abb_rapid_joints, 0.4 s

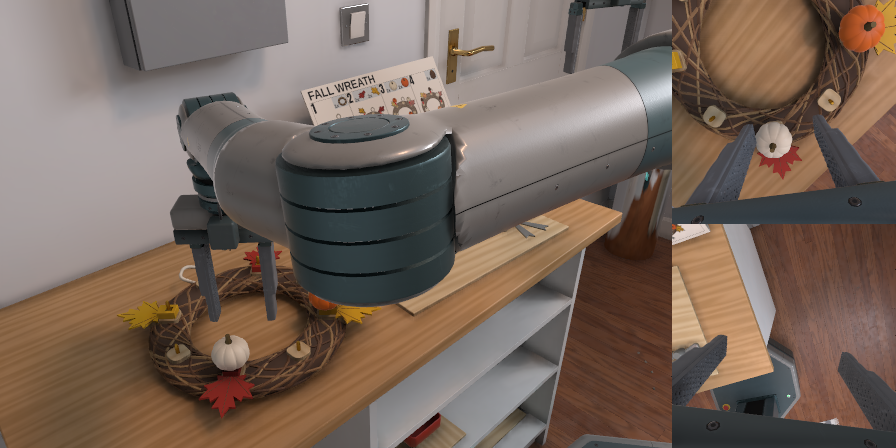R joints 98 55 -82 118 -78 101 -96, 512 -288 281, -1 0 -100, -34 -94 1, 128. L joints 84 93 -91 105 88 -83 -24, 415 633 120, 0 0 -100, -59 -81 0, 66. Torso joints 689. Base. Camera -156 850 576, 73 -48 -49, -57 -82 -5
T_ROB_R: MoveAbsJ [98.4,54.9,-81.6,117.8,-78.3,101.4,-95.7], vmax, fine, tool0;
T_ROB_R: g_MoveTo 128.0;
T_ROB_L: MoveAbsJ [83.6,93.2,-90.9,105.2,88.2,-82.6,-23.7], vmax, fine, tool0;
T_ROB_L: g_MoveTo 66.3;
Set_torso [689.2];
Set_base [0.0,0.0,0.0];

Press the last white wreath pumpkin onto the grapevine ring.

T_ROB_R: MoveAbsJ [98.4,54.9,-81.6,117.8,-78.3,101.3,-95.7], vmax, fine, tool0;
T_ROB_L: MoveAbsJ [82.6,83.8,-88.1,113.6,87.0,-85.3,-5.9], vmax, fine, tool0;
Set_base [0.0,-0.1,0.0];
